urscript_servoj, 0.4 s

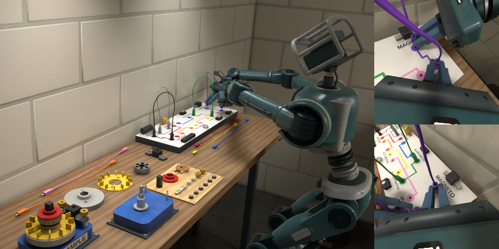R joints 92 44 -98 52 142 -62 -72, 656 -262 885, 33 70 -63, 91 -42 1, 11. L joints 98 -17 -106 55 77 -37 40, 575 -259 886, 53 -54 -66, -71 -70 0, 11. Torso joints 259. Base. Camera -251 1676 1523, 44 -83 -34, -87 -49 6
servoj([1.5991, 0.7602, -1.7078, 0.9015, 2.4855, -1.0786, -1.2498]) # right
rq_move(230) # right
servoj([1.7101, -0.2897, -1.8466, 0.9554, 1.3511, -0.6483, 0.7022]) # left
rq_move(230) # left
set_torso([0.259])
set_base([0.000, 0.000, 0.0000])

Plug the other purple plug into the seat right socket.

servoj([1.5648, 0.7543, -1.6953, 0.8877, 2.4865, -1.0691, -1.2740]) # right
rq_move(255) # right
servoj([1.6825, -0.2973, -1.8578, 0.9418, 1.3306, -0.6338, 0.7093]) # left
rq_move(254) # left
set_base([0.000, 0.000, 0.0001])
